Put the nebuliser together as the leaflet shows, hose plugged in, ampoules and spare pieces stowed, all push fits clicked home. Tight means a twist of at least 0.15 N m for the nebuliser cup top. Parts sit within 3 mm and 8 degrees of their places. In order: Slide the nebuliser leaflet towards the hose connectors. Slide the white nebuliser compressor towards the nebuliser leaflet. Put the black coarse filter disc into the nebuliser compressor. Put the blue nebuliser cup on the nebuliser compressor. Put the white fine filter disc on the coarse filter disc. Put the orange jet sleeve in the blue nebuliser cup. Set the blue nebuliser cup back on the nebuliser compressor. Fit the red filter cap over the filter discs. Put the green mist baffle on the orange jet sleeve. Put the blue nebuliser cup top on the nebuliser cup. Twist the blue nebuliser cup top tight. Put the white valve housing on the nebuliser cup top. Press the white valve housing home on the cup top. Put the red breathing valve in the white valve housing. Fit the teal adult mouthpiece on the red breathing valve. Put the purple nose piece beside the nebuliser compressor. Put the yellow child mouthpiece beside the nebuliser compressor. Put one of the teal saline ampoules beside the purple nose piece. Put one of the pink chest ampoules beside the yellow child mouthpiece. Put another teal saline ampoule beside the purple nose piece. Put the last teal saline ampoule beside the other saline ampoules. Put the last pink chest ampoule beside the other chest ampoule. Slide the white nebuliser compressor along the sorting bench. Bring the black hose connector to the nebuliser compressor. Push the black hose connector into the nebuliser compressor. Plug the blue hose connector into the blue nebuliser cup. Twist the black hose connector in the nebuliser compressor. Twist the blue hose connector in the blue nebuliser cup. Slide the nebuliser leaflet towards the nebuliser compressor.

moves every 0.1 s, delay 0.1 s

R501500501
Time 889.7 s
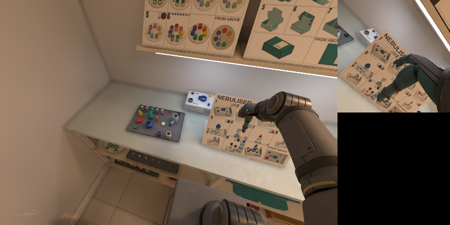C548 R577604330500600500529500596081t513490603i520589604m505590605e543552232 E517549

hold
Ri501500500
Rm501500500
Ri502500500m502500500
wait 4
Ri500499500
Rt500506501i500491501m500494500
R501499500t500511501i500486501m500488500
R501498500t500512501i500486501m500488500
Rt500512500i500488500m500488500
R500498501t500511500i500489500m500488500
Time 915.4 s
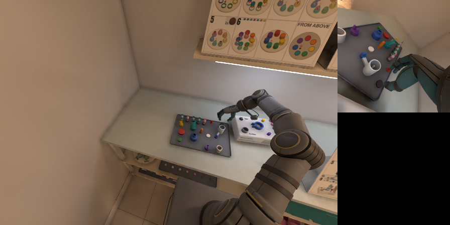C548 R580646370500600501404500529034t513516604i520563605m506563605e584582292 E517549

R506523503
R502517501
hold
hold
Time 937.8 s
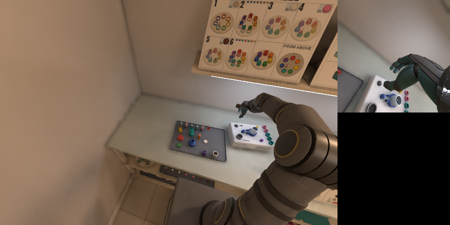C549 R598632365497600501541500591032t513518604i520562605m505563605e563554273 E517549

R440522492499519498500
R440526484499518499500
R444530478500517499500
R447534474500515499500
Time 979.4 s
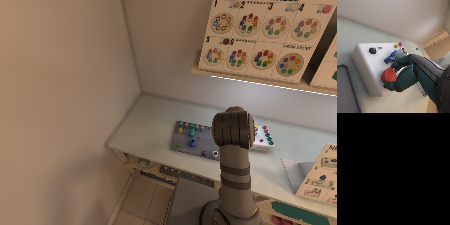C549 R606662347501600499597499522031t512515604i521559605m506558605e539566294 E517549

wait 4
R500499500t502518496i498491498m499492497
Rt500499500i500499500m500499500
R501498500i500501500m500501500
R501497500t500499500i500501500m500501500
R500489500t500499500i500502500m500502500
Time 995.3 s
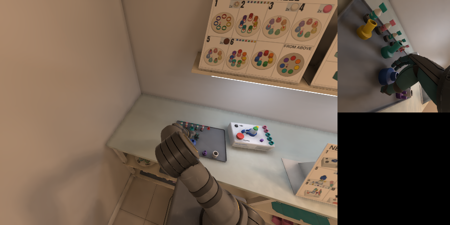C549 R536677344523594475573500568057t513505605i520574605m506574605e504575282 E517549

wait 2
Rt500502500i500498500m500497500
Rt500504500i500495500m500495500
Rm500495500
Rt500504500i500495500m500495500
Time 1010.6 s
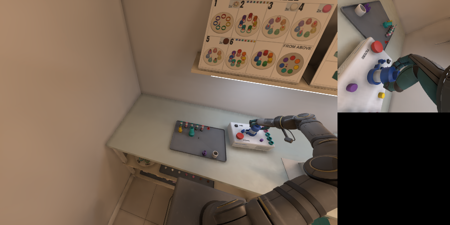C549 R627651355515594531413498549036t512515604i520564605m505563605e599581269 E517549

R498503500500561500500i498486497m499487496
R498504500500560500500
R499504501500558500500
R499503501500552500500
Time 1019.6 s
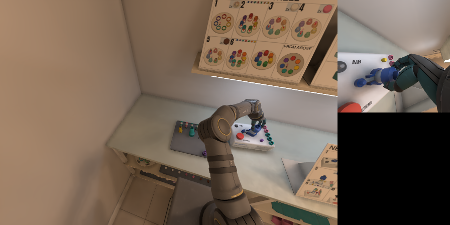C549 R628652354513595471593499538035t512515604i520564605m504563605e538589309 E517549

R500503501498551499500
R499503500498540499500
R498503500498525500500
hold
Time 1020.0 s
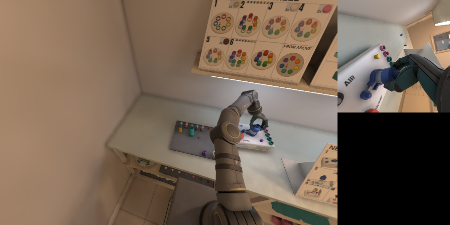C549 R627652354496594467598498481035t512516604i519564605m504563605e552603312 E517549

hold
hold
hold
hold
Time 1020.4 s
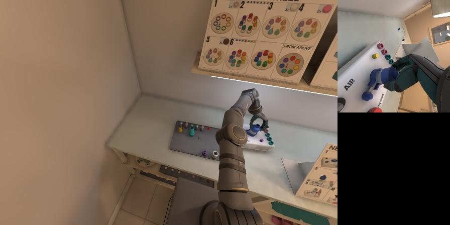C549 R627652354492594468595498470035t511516604i519564605m504563605e559605312 E517549

R498502500t502522494i499488498m500489497
Rt501508499i500496499m500496499
R498501500t500499500i500501500m500501500
R497500501499498500500t500499500i500501500m500501500
R497500501499490500500t500499500i500502500m500502500
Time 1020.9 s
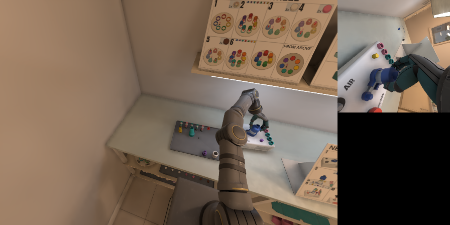C549 R627652354492594468595498470038t511514604i520565605m504564605e559605312 E517549

R498500500500480500500t501498500i500502500m500502500
R497500499500465500500t501494500i500506500m500505500
R497499498500454500500t501492500i500509500m501509500
R496499497499446499500i500507500m501507500
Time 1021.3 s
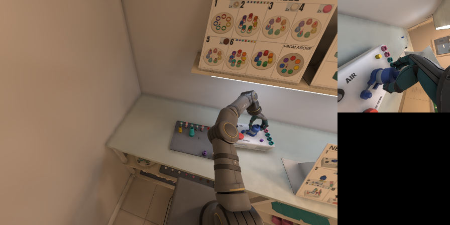C549 R627652354499594467600498493046t512510604i520570605m504569605e550602312 E517549

R497499496499443499500t501497500i500502500m501503500
R498501495499442499500i500498500
R499501495500444499500i500498500m500499500
R499501496500452499500
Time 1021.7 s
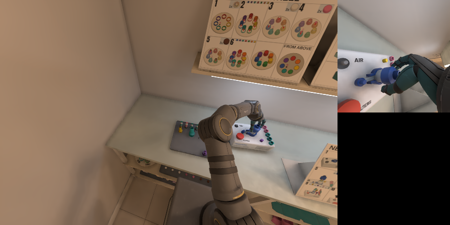C549 R627652354516594470590499544055t512506604i520574605m505574605e537587308 E517549

R499499498501462499500
R499497500501476499500
hold
hold
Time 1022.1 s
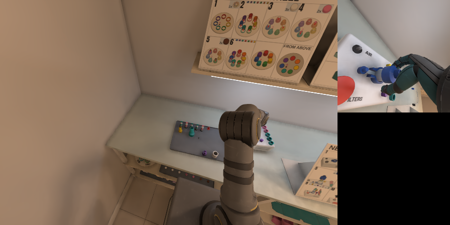C549 R627653353529594482559498580055t513506604i520573605m505573605e546570298 E517549

hold
hold
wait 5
Rt500506500i500495500m500495500
hold
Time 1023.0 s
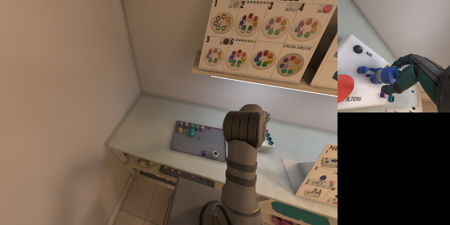C549 R627652353529594482558497582055t513506604i520573605m505573605e548568296 E517549

Ri500495500m500495500
Rt500505500i500495500m500495500
Rt500504500i500495500m500495500
Rt500504500i501500500m500495500
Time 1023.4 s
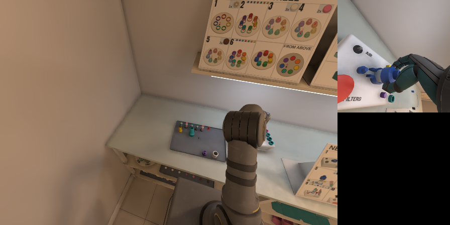C549 R627652353529594482558497582043t513512604i520568605m505567605e548568296 E517549

Rt500500501i500501500m501500500
Rt501510499i500495500m500495499
Rt502521495i499488498m500490497
Rt502525493i499486498m499487496
R501501500500503500500
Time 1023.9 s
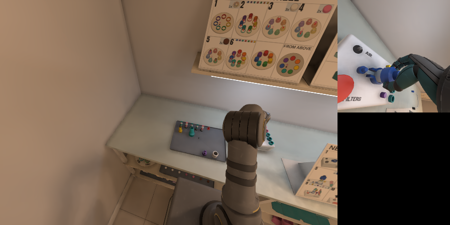C549 R627652353529594482558497582038t513515605i520566606m505565605e548568296 E517549

R501502500500510500500t502526493i499484497m500485496
R501503500499519500500
R501503501499529500500t502528491i498483496m500485495
R500502502500535500500m499484495
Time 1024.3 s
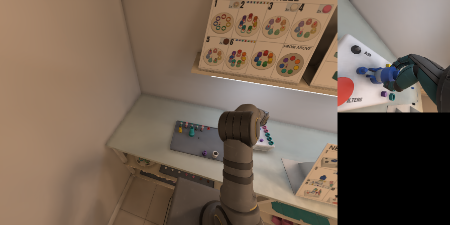C549 R627653353527594480564498577036t512516604i521565605m505564605e545571299 E517549

R499502503500539500500t505529491
R499501502500538499500i498484497e486554523
R499502501500533499500
R499501500499526499500
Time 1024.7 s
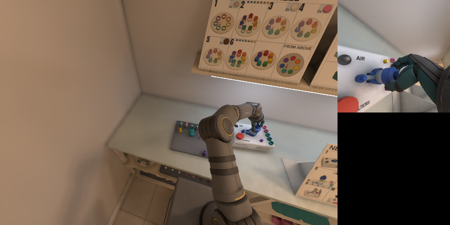C549 R627653353517594471588498547035t509516604i520564605m505564605e537586307 E517549

R499501500500519500500t509529491
R499501500500513500500
Rt511529490
hold
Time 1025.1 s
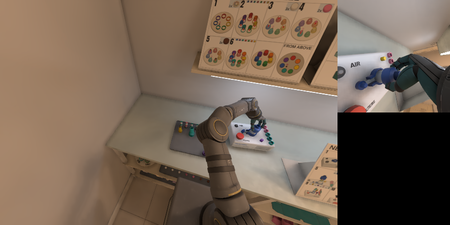C549 R627653354511594468597497525035t508516604i521564605m505564605e537594310 E517549

hold
Rt512529491
hold
hold
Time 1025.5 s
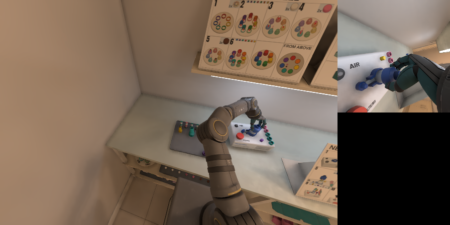C549 R627652354511594468597497523035t509516604i521564605m505564605e537595311 E517549

R499501500500505501500
R499501500500509501500t512529490i497484496
R499502500500511501500
R499502500500511500500
R499501500500509500500t514529490
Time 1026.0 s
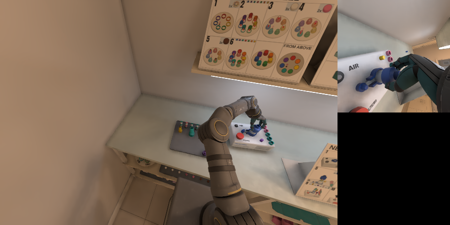C549 R627653354508594467599497516035t508517604i521564605m505564605e539596311 E517549

hold
hold
Rt516530490
hold
Rt517530490
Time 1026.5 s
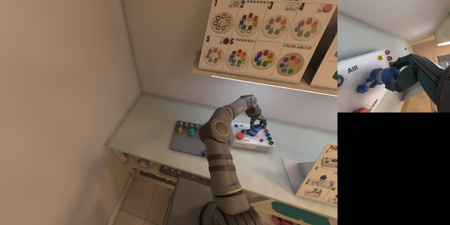C549 R627653354507594467599497511035t508517604i521564605m505564605e540598312 E517549

Rt513523494i497488498m499487497
Rt505508499i499496499m500496499
R499500500t500499500i500501500m500501500
Rt500499500i500501500m500501500
R500497500t501498500i500501500m500501500
R500488499t501498500i500502500m500501500
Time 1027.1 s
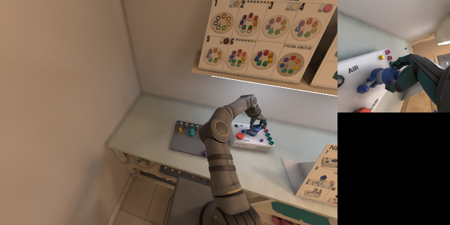C549 R627652354506594467599497510039t507515604i521566605m505567605e540598312 E517549

R500478499t502493500i500505500m500505500
R500472499t503489500i499509500m500509500
R498471495500499501500t504492500i499507500m500507500
R489477480502495501500t503496500i499503500m500502500
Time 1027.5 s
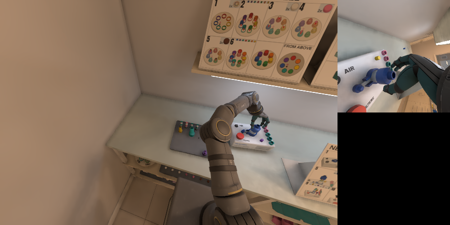C549 R627646354506594467599497510053t509507604i521573605m505573606e541596311 E517549

R477485461504490501500t502500500i499499500m500498500e452464478
R463492448506487501500e438457466
R453497442507487502500t501501500e437455455
R445502446508489503500
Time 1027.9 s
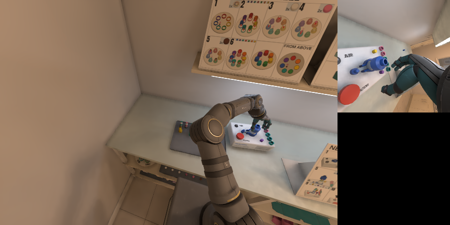C549 R619641343508596472598497520055t512505604i520573605m505573605e530586306 E517549

R439506453509492504500
R434511463511497504500
R431515473512502505500
R431520483512507505500
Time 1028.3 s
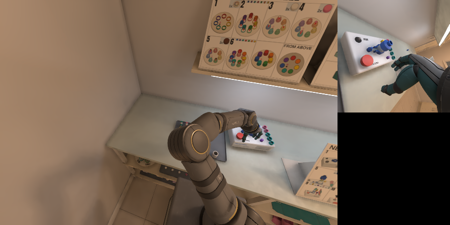C549 R600643330507598483596498527054t512506604i520573605m505573606e512574289 E517549

R432526490511511504500
R435533494510514503500
R441539496509515503500
R453542495507513502500
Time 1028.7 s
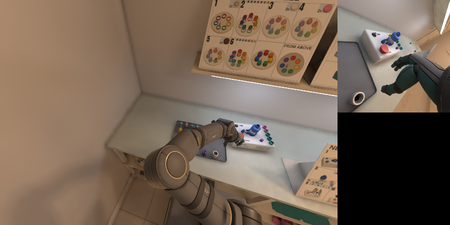C549 R581650327502600494598499519054t512506604i520573605m505573606e498577275 E517549

R467543495504510502500
R481538496502507501500
R491532498
R497520499e497511505
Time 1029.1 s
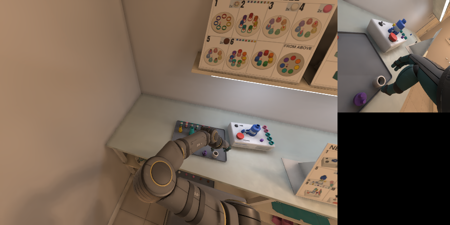C549 R568665325501600500600499505054t512506604i520573605m505573606e490586271 E517549

R500511499
hold
hold
hold
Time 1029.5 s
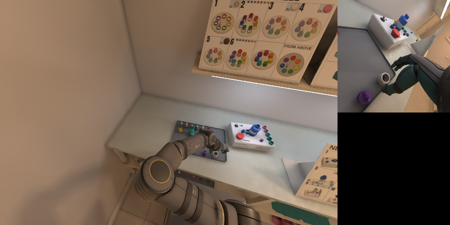C549 R567669325500600500600500504054t512506604i520573605m505573606e490589272 E517549

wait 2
R502503501t500506500i500494500m500495499
R502507501
R502511501500499501500m500495500
R502513500t501509500i500496500m500496500
R501513500t500501500i500499500m500499500
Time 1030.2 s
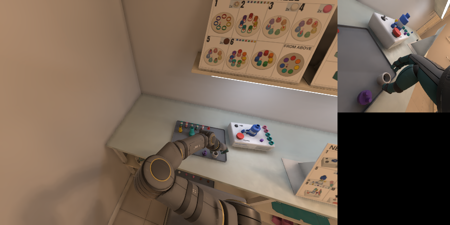C549 R567670325500600500600500505044t512511604i520568605m505568605e490589273 E517549

R501513500500500500500t501510499i500495500m500496499
R501511500t500497500i500501500m500501500
R501509500i500501500
Rm500502501
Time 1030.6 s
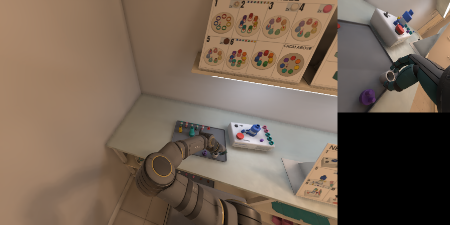C549 R567674325500600500600500505035t513517604i520564605m505565604e490590275 E517549

hold
R501501500
hold
hold
Rt500506500i500495500m500495500
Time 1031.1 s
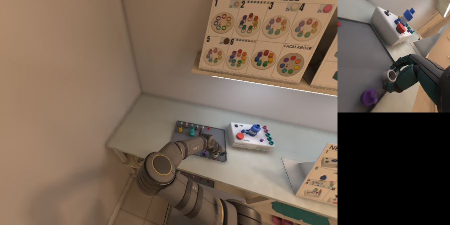C549 R568676325500600500600500505042t513512604i520566605m505567605e490591276 E517549

hold
Ri500495500m500495500
Rt500504500i500496500m500495500
Rt500503500i500496500m500495500
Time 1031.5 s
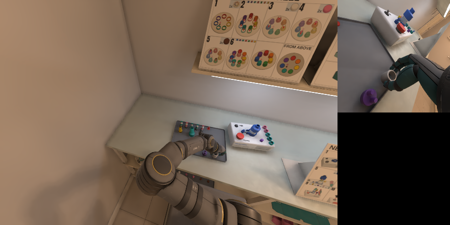C549 R568676325500600500600500505032t513517604i520561605m505562605e490591276 E517549

Rt500503500i500496500m500495500
Rt500504500i500496500m500495500
Rt500499500i500496500m500499500
Rt500501500i500501500m500499499
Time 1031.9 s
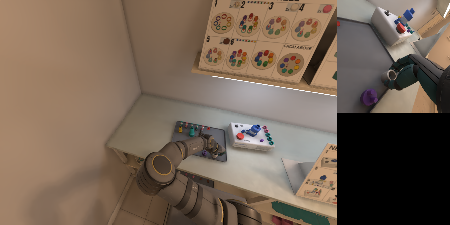C549 R568676325500600500600500505025t513519605i520557605m505557606e490591276 E517549

Rt500510498i499497499m500495498
Rt501520495i499493498m500491497
Rt502521493i499490497m500490496
R501493501t502521493i499489497m500489496
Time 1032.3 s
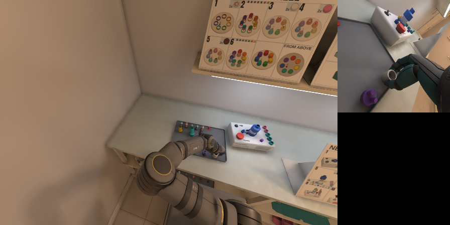C549 R568676325500600500600500505023t513521604i520557605m505557605e490591276 E517549

R502482501m500488496
R505467504500499500500i498488497
R512454508500498500500t502521493
R520445514500497500500t502522493m499488495
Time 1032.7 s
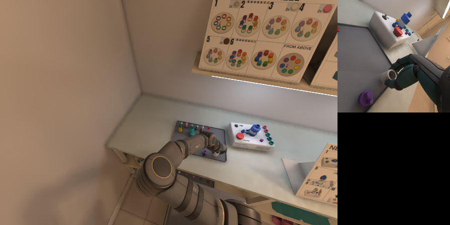C549 R568670326500600500600500505022t513522604i520556605m506556605e490589274 E517549

R529442520500495500500t502523492
R538444526500492500500m499488495
R545448529500489500500e531473523
R550453532500486500500
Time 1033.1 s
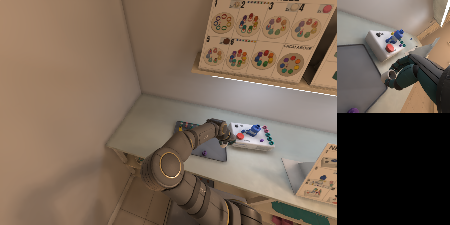C549 R577652332499600500599501512022t513522604i520556605m505556605e495581275 E517549

R553458534501484500500
R556462535501482500500
R559466535501479500500
R562470534501476499500
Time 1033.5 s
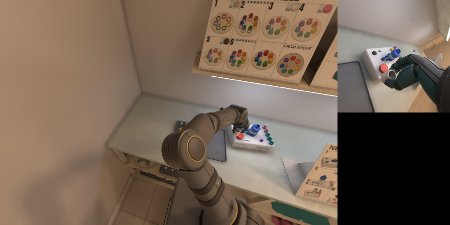C549 R590641341499600500597501526022t513522604i520556605m505556605e508572284 E517549

R564475533501473499500
R565481529501470499500
R565487524501467500500
R558494515501467500500
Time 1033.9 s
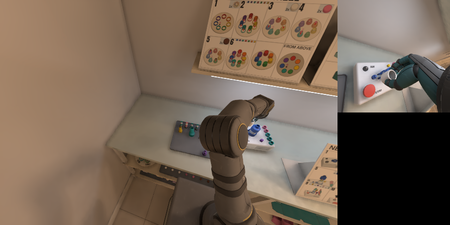C549 R612633352499600499584501555022t513522604i520556605m505556605e531563289 E517549

R548502504502470499500
R532510497502478499500
R518517495502486499500e526501496
R507517497
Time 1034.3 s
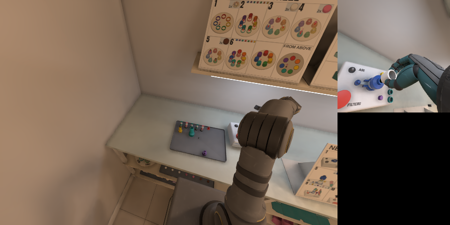C549 R626633354500600499565501576022t513522604i520556605m505556605e552561288 E517549

R502513499
hold
hold
hold
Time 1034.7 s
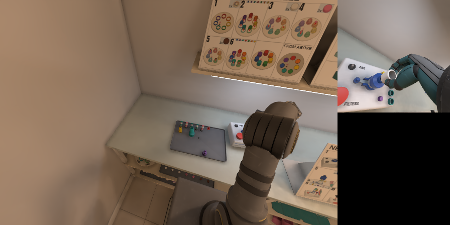C549 R628637353500600500560500580022t513522604i520556605m505556605e555561288 E517549

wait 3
R499501500
R499503500501500501500
R499505500
R499505500
